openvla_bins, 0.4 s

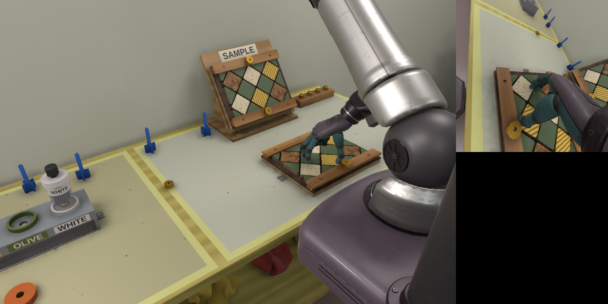R 277 19 993, 3 84 54, -99 -2 10, 69, tips 18 6 125, 24 89 125, 6 90 126, -10 40 65, -21 39 59. Base. Camera 610, -4 -84 -53

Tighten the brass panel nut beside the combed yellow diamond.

161 134 114 128 128 128 221 129 138 129 128 128 128 128 128 128 128 128 128 128 128 128 128 128 128
